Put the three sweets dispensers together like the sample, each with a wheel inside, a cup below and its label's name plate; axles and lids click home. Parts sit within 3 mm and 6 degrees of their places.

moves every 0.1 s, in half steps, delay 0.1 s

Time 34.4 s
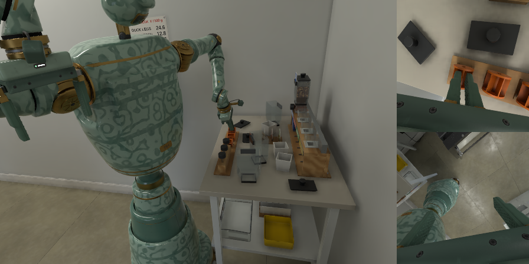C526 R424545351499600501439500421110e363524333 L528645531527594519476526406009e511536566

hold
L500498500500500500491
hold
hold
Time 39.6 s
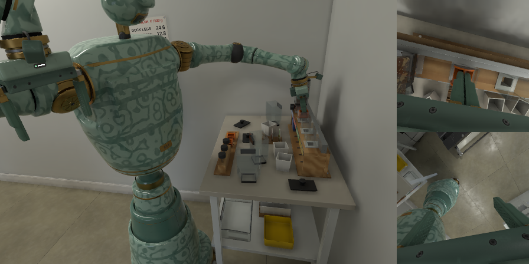C526 R424545351499600501439500421110e363524333 L610617503521598494476500403001e537548541

hold
hold
hold
L497498501500500500510
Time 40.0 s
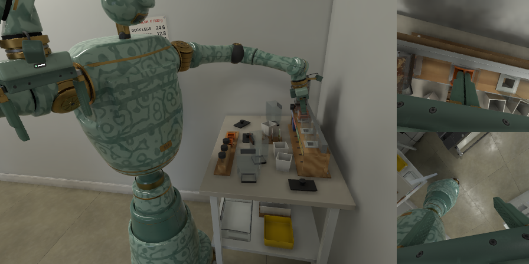C526 R424545351499600501439500421110e363524333 L610618503521598494475500403001e537548541

L499500502500500500509
L500500500
hold
L498492499
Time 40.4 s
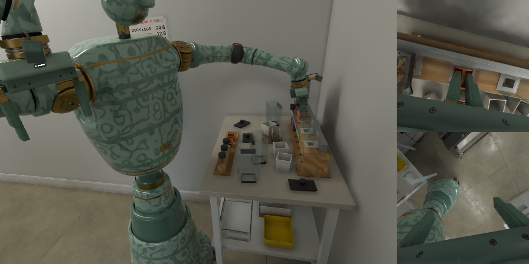C526 R424545351499600501439500421110e363524333 L610618503521598494476500403009e537548541

L500472500
L493456501502504501500
L472454503506520502500
L452464506511536505500
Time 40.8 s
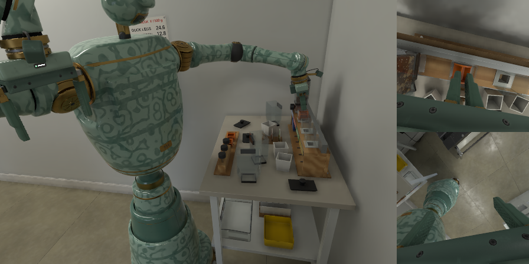C526 R424545351499600501439500421110e363524333 L607610503520598495469501405009e536545544

L436486507515548506500
L427504508518556508500
L429514509518560510500
L431518508517562512500
